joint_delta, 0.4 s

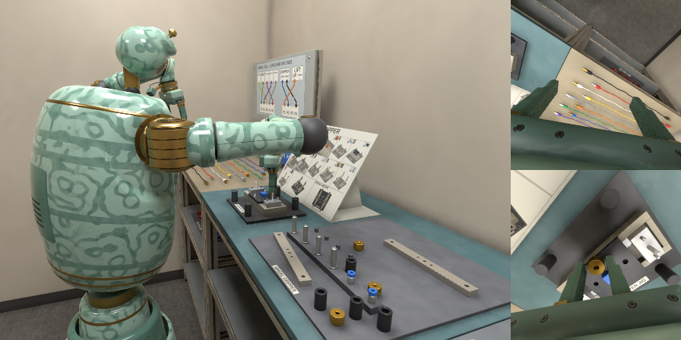R joints 104 29 -93 98 -122 106 85, 510 -109 68, 0 0 -100, -77 -64 0, 31. L joints 156 69 -107 127 158 -123 101, 378 299 273, 21 0 -98, -1 100 0, 110. Torso joints 250. Base. Camera -214 -864 388, 63 74 -24, 76 -65 0

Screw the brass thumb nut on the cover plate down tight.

R543493443498557447030500 L500500500499500500500500 B500500500
